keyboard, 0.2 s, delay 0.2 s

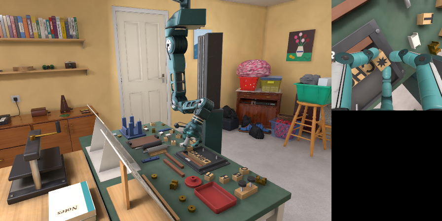R 107 467 1016, -21 90 38, 53 -22 82, 28, tips 0 -26 152, 13 7 148, -23 14 152. Base. Camera 526, -1 26 97, 100 3 0

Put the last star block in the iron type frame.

> f6 x10 thumb 0 -1 1 index 2 1 1 middle -3 2 1
